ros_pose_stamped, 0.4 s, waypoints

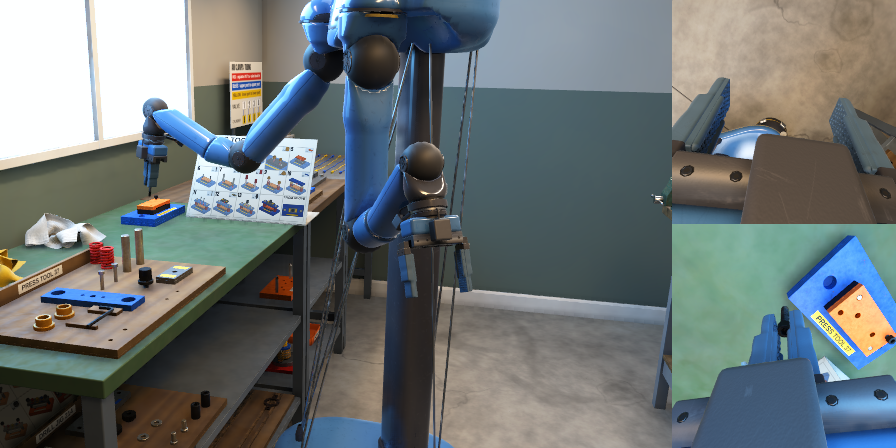R 557 -515 1000, 12 -6 -99, 50 -86 11, 12. L 50 554 998, -4 39 -92, 100 9 0, 94. Base. Camera 487 1535 1376, -24 -94 -24, -97 24 2
right_pose: {position: {x: 0.5569, y: -0.5153, z: 0.9998}, orientation: {x: 0.962, y: 0.263, z: 0.048, w: 0.044}}
right_gripper: {position: 0.0115}
left_pose: {position: {x: 0.0497, y: 0.5538, z: 0.9978}, orientation: {x: -0.662, y: -0.721, z: -0.136, w: 0.150}}
left_gripper: {position: 0.0940}
base: {forward: 0.0000, left: 0.0000, turn_left: 0.000}

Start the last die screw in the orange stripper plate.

right_pose: {position: {x: 0.5601, y: -0.5958, z: 0.9836}, orientation: {x: 0.924, y: 0.381, z: 0.007, w: 0.007}}
right_gripper: {position: 0.0000}
left_pose: {position: {x: 0.0496, y: 0.5540, z: 0.9977}, orientation: {x: -0.662, y: -0.721, z: -0.136, w: 0.150}}
base: {forward: 0.0001, left: 0.0001, turn_left: 0.000}
